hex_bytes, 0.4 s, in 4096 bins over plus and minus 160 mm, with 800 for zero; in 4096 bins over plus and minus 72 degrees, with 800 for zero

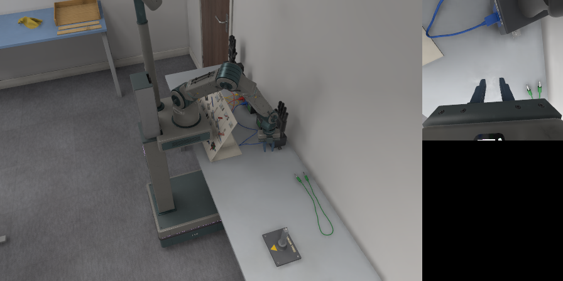R 291 1362 1241, 8 99 -12, 100 -8 0, 30. Base. Camera 1465, -1 72 69, 100 2 0

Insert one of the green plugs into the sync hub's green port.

3B3B6291A7CF8E06B0BAA800800800
